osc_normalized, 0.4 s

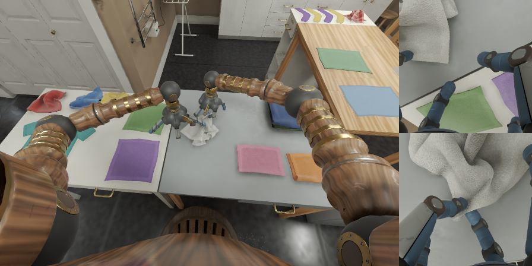R 756 3 843, 1 0 -100, 84 55 1, 2, tips 0 -9 178, 115 0 177, 0 13 178, -115 0 177. L 585 168 913, 0 0 -100, -97 -25 0, 58, tips 0 39 179, 146 0 158, 0 -39 179, -144 0 160. Base. Head 5 58. Camera 107 7 1672, 52 5 -85, 9 -100 0

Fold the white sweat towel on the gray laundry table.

[-0.041, -0.166, 0.021, 0.003, 0.006, 0.139, 1.00, 0.000, 0.000, 0.000, 0.000, 0.000, 0.000, 0.000, 0.000, 0.000, 0.000, 0.000, 0.000, 0.000, 0.000, 0.000, 0.000, 0.000, 0.000, 0.40, 0.000, 0.000, 0.000, 0.000, 0.000, 0.000, 0.000, 0.000, 0.000, 0.000, 0.000, 0.000, 0.000, 0.000, 0.000, 0.000, 0.000]
